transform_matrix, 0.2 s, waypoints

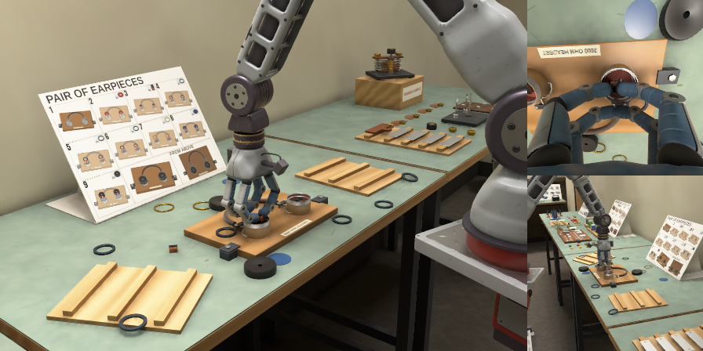R 511 -424 865, 0 0 -100, 95 31 -1, 7, tips 18 -12 130, 18 11 131, -18 5 131, -18 -7 131. Camera 1047 502 1336, -49 -80 -34, -85 53 -2
matrix: -0.306 0.952 -0.005 0.511 0.952 0.306 -0.004 -0.424 -0.002 -0.005 -1.000 0.865; gripper: 0.007; thumb: 0.018 -0.012 0.130; index: 0.018 0.011 0.131; middle: -0.018 0.005 0.131; ring: -0.018 -0.007 0.131

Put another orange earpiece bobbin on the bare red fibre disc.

gripper: 0.004; thumb: 0.018 -0.011 0.130; index: 0.018 0.010 0.131; middle: -0.018 0.004 0.131; ring: -0.018 -0.006 0.131
